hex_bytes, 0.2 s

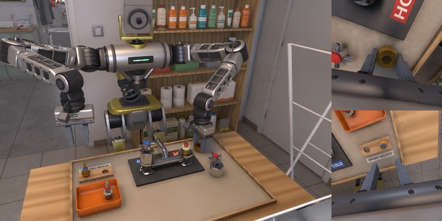R -276 442 653, 0 100 0, -97 0 -26, 36. L 154 574 819, 0 100 0, -45 0 89, 39. Base. Camera 1437, 1 44 90, 100 -2 0

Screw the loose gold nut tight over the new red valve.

800800800800800800AC586D7CA7498017FE82BBBC800800800
